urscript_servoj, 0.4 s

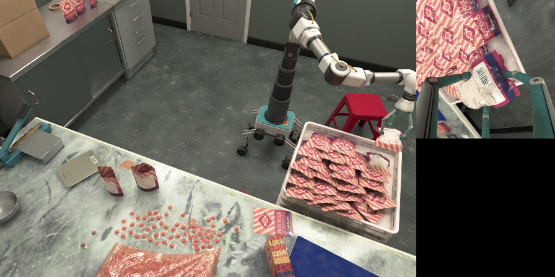R joints 68 51 -71 78 60 -97 -4, 633 -515 208, -2 -30 -95, 88 44 -16, 80, tips 0 -46 200, 41 24 199, -39 23 200. Torso joints 445. Base. Camera 131 -1830 1349, -25 61 -75, 93 37 0
servoj([1.1933, 0.8909, -1.2310, 1.3570, 1.0521, -1.6979, -0.0691])
rq_move(138)
set_thumb([0.000, -0.046, 0.200])
set_index([0.041, 0.024, 0.199])
set_middle([-0.039, 0.023, 0.200])
set_torso([0.445])
set_base([0.000, 0.000, 0.0000])

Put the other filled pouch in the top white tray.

servoj([1.0744, 0.8571, -1.2571, 1.2243, 0.9950, -1.5183, -0.0954])
rq_move(160)
set_thumb([0.000, -0.043, 0.199])
set_index([0.039, 0.023, 0.199])
set_middle([-0.037, 0.021, 0.199])
set_base([0.000, 0.000, 0.0001])
